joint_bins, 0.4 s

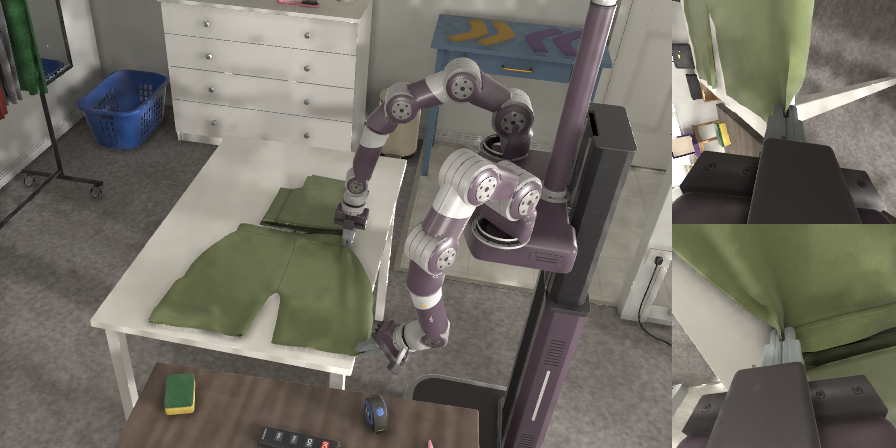R joints -6 60 45 59 -2 11 -82, 464 -149 15, 8 0 -100, 100 -1 8, 4. L joints 47 60 80 58 -49 -61 -108, 339 273 10, 76 -16 -64, -62 14 -77, 5. Torso joints 843. Base. Camera 195 1456 1264, 15 -79 -59, -98 -21 3

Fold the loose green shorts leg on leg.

128 125 129 130 128 128 128 5 128 128 128 128 128 128 128 0 128 128 128 128
